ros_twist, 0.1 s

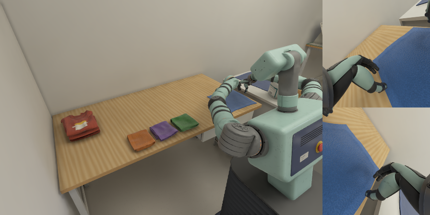R 619 -425 830, 1 -10 -100, 100 1 1, 38, tips 13 14 104, 18 65 105, 4 65 105. L 624 -209 829, 2 -14 -99, -100 0 -2, 38, tips 13 -14 104, 17 -65 105, 4 -64 105. Base. Camera -200 691 1523, 74 -38 -55, -48 -88 -4

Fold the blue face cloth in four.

right_twist: {linear: {x: -0.001, y: -0.009, z: -0.066}, angular: {x: 0.02, y: -0.08, z: 0.01}}
right_gripper: {position: 0.038}
right_thumb: {thumb_x: 0.000, thumb_y: 0.000, thumb_z: 0.000}
right_index: {index_x: 0.000, index_y: 0.000, index_z: 0.000}
right_middle: {middle_x: 0.000, middle_y: 0.000, middle_z: 0.000}
left_twist: {linear: {x: -0.003, y: -0.011, z: -0.055}, angular: {x: 0.00, y: 0.00, z: 0.00}}
left_gripper: {position: 0.038}
left_thumb: {thumb_x: 0.000, thumb_y: 0.000, thumb_z: 0.000}
left_index: {index_x: 0.000, index_y: 0.000, index_z: 0.000}
left_middle: {middle_x: 0.000, middle_y: 0.000, middle_z: 0.000}
cmd_vel: {linear: {x: 0.000, y: 0.000}, angular: {z: 0.00}}
